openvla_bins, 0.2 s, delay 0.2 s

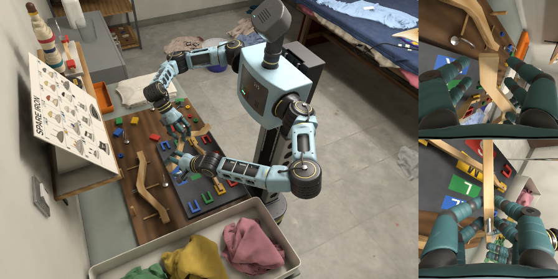R -106 -12 1169, 49 79 38, 69 -8 -72, 7, tips 19 -11 130, 19 12 131, -19 12 130, -19 -11 130. L -140 103 1111, -67 8 74, -50 -78 -38, 53, tips 19 35 131, 19 -34 131, -19 -35 131, -19 34 131. Base. Camera 1091, 2 -66 -75

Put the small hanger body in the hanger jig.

140 130 133 131 106 123 0 128 128 128 128 128 128 128 128 128 128 128 128 143 136 109 126 130 95 121 128 128 128 128 128 128 128 128 128 128 128 128 128 128 128
